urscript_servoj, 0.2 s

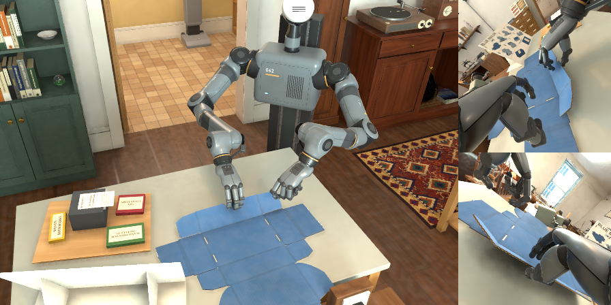R joints 59 31 -49 78 52 -47 14, 738 2 853, 20 17 -96, 76 60 26, 24, tips 17 29 124, 25 65 125, 6 73 125, -14 62 121. L joints 50 40 -27 89 56 -77 5, 695 170 899, 1 0 -100, -85 53 -1, 27, tips 17 -17 107, 27 -76 109, 6 -44 75, -13 -40 67. Torso joints 529. Base. Camera 1755 355 1829, -76 -28 -58, -36 93 1
servoj([1.0226, 0.5350, -0.8585, 1.3611, 0.9030, -0.8120, 0.2469]) # right
rq_move(192) # right
set_thumb([0.017, 0.029, 0.124]) # right
set_index([0.025, 0.065, 0.125]) # right
set_middle([0.006, 0.073, 0.125]) # right
set_ring([-0.014, 0.062, 0.121]) # right
servoj([0.8753, 0.7025, -0.4749, 1.5505, 0.9801, -1.3427, 0.0848]) # left
rq_move(184) # left
set_thumb([0.017, -0.017, 0.107]) # left
set_index([0.027, -0.076, 0.109]) # left
set_middle([0.006, -0.044, 0.075]) # left
set_ring([-0.013, -0.040, 0.067]) # left
set_torso([0.529])
set_base([0.000, 0.000, 0.0000])

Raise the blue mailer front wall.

servoj([0.9567, 0.5415, -0.8367, 1.3752, 0.9035, -0.6430, 0.1640]) # right
rq_move(205) # right
set_thumb([0.017, 0.033, 0.124]) # right
set_index([0.025, 0.061, 0.125]) # right
set_ring([-0.013, 0.056, 0.121]) # right
servoj([0.8725, 0.7124, -0.4644, 1.5724, 0.9947, -1.3672, 0.0927]) # left
set_thumb([0.018, -0.017, 0.107]) # left
set_base([0.000, 0.000, 0.0004])
